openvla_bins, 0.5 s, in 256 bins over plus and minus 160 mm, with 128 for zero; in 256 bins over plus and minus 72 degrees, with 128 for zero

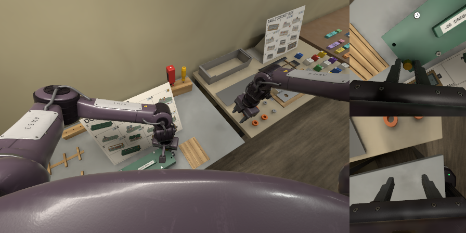R 340 -2 746, 0 50 87, 37 81 -46, 58. L -40 162 705, 0 50 87, -99 -14 8, 28. Base. Head 0 60. Camera 769, 0 -50 -87

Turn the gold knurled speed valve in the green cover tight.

128 128 128 128 128 128 134 127 128 128 129 79 42 64 128 128 128 128 128
